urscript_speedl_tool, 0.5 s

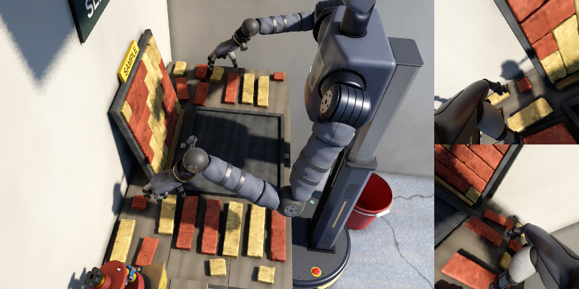R 50 1049 1380, 2 100 0, -99 2 12, 96, tips 15 -9 124, 24 100 126, 6 103 125, -10 40 67, -21 39 60. L -143 1049 707, 2 100 0, 100 -2 -2, 96, tips 15 9 124, 24 -100 126, 6 -103 125, -10 -40 66, -21 -39 60. Base. Camera 1176, 2 75 66, 100 -2 0

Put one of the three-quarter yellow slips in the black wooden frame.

speedl(in_tool([-0.086, 0.088, 0.053, 0.00, 0.00, 0.00]), a=5) # right
rq_move(95) # right
set_thumb([0.000, 0.021, 0.001]) # right
set_index([0.000, -0.014, 0.000]) # right
set_middle([0.000, -0.018, 0.000]) # right
set_ring([0.000, 0.000, 0.000]) # right
set_little([0.000, 0.000, 0.000]) # right
speedl(in_tool([-0.001, -0.005, 0.052, 0.00, 0.00, 0.00]), a=5) # left
rq_move(96) # left
set_thumb([0.000, -0.021, 0.001]) # left
set_index([0.000, 0.015, 0.000]) # left
set_middle([0.000, 0.018, 0.000]) # left
set_ring([0.000, 0.000, 0.000]) # left
set_little([0.000, 0.000, 0.000]) # left
set_base([0.000, 0.000, 0.000])
